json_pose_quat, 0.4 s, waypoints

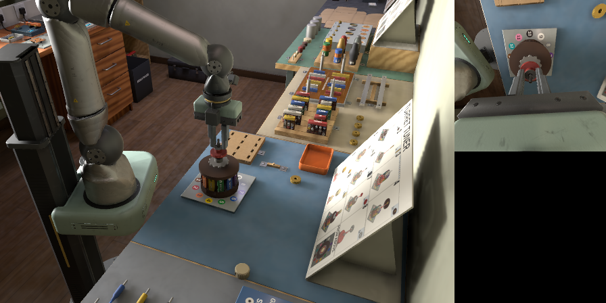R 365 -24 152, 0 0 -100, 95 -31 0, 22. Base. Camera 433 -862 703, -5 82 -57, 100 5 -1
{"arm": {"position": [0.365, -0.024, 0.152], "rotation": [0.000, -0.810, -0.586, -0.003], "gripper": 0.022}, "base": [0.000, 0.000, 0.000]}

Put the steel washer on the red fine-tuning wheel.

{"arm": {"position": [0.365, -0.024, 0.150], "gripper": 0.034}}
